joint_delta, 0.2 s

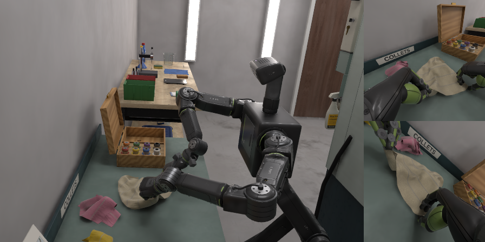R joints 101 5 -116 112 -123 79 -59, 416 31 15, -2 -1 -100, 99 -11 -2, 16, tips 15 31 124, 23 62 125, 6 62 125, -10 40 66, -22 39 59. L joints 78 66 -85 101 -69 43 -170, 484 198 86, -22 -50 -84, -91 41 -1, 0, tips 14 -45 124, 24 -45 124, 5 -51 126, -10 -43 56, -22 -42 51. Torso joints 397. Base. Camera 484 1286 792, -7 -93 -35, -100 5 7

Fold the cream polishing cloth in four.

R498500499497502497497494t500504500i500498501m500496501r500500500l501500500 L500500500500500500499500t505470483i494512494m499516490r500500500l501501501 B500500500
